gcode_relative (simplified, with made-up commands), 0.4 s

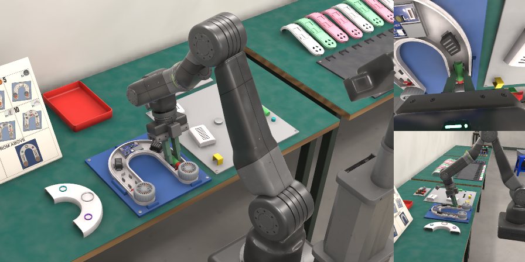R 465 13 27, -34 0 -94, -1 -100 0, 17. Base. Camera -643 893 1259, 59 -51 -62, -62 -78 6

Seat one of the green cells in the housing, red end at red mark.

G91 G1 X0.4 Y0.1 Z3.9 A0.0 B0.0 C0.0 S11.0
